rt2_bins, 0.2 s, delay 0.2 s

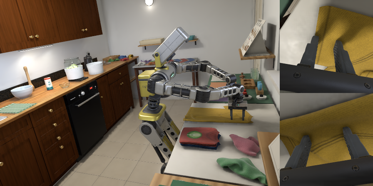R 535 -36 817, 0 0 -100, -100 3 0, 58. L 499 192 815, 0 0 -100, 48 -88 0, 29. Base. Camera 479 -1436 1501, -39 87 -31, 92 36 -14

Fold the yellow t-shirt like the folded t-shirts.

0 134 128 128 128 127 131 119 132 128 128 128 127 129 189 128 128 128
